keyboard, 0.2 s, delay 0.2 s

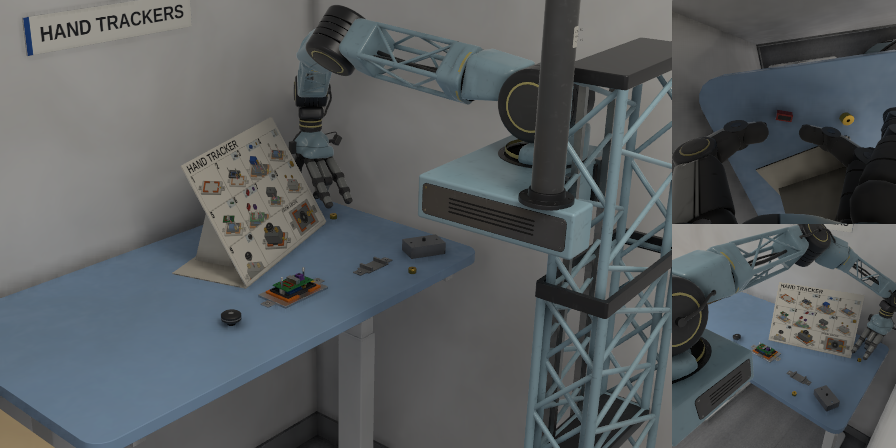R -70 906 2443, -1 100 -8, 60 -5 -80, 37, tips 0 -31 158, 30 124 157, 0 29 160, -30 122 159. Base. Camera 1791, 0 38 93, 100 0 0

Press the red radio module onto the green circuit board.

> d2 f7 x6 thumb 0 4 0 middle 0 -5 0 ring 0 -1 1
